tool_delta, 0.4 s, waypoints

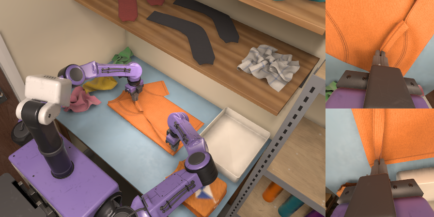R 106 1160 734, 0 100 0, 65 0 76, 5. L -108 1153 1044, 0 100 -1, -65 -1 -76, 4. Base. Camera 1189, 3 76 65, 100 -4 0

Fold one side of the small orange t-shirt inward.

R500501504500500498501 L500491511500500499502 B500500500
